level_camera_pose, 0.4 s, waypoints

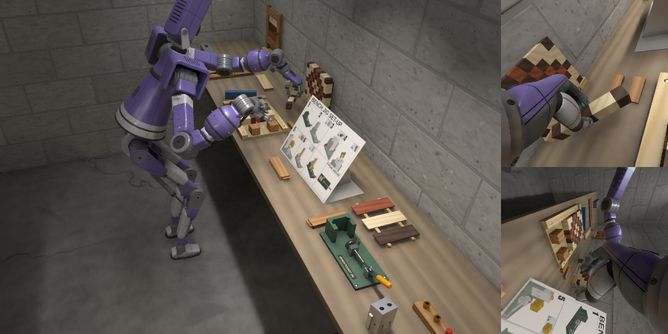R 75 940 1654, 74 61 26, -34 0 94, 43, tips 15 18 124, 24 77 126, 6 76 125, -10 40 66. L 227 1040 2045, -2 100 -2, -95 -1 31, 21, tips 15 -28 125, 24 -65 126, 6 -65 125, -10 -42 56. Base. Camera 1966, 0 59 81, 100 0 0
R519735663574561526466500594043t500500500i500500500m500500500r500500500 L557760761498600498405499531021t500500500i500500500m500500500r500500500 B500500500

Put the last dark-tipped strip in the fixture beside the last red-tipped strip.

Rt500501500r500500499 L540760743496600498428499570006t502487497i499507498m500505498
